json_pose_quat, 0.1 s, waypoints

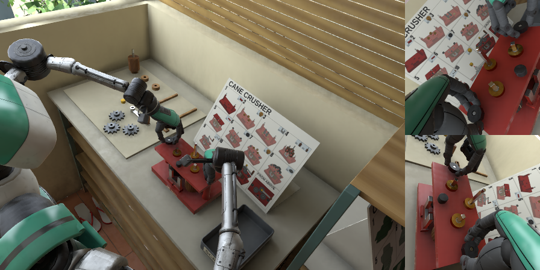R 532 -219 136, -1 -1 -100, 68 73 -2, 21, tips 17 28 124, 24 63 126, 7 65 125, -10 40 59, -21 41 53. L 554 -14 136, -2 0 -100, -78 62 2, 21, tips 15 -29 124, 25 -65 126, 6 -65 125, -10 -40 59, -21 -39 53. Base. Camera 47 -529 846, 59 43 -68, 66 -75 9
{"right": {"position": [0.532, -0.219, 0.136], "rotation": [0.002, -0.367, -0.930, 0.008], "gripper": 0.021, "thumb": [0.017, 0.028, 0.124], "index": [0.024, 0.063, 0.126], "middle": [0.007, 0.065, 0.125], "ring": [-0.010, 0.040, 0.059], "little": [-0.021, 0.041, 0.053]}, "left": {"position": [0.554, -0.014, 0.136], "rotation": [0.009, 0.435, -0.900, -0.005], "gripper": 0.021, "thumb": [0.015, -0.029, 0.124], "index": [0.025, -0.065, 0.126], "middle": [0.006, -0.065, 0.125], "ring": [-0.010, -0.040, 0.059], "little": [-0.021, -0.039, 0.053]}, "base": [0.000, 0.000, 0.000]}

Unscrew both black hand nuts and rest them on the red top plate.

{"right": {"rotation": [0.005, -0.031, -0.999, 0.004], "gripper": 0.007, "thumb": [0.015, 0.041, 0.120], "index": [0.023, 0.055, 0.124], "middle": [0.006, 0.058, 0.123], "ring": [-0.010, 0.041, 0.057], "little": [-0.021, 0.041, 0.051]}, "left": {"position": [0.555, -0.012, 0.136], "rotation": [0.004, 0.714, -0.700, -0.006], "gripper": 0.007, "thumb": [0.016, -0.041, 0.121], "index": [0.023, -0.056, 0.124], "middle": [0.006, -0.059, 0.123], "ring": [-0.010, -0.041, 0.056], "little": [-0.021, -0.041, 0.052]}, "base": [0.000, 0.000, 0.001]}
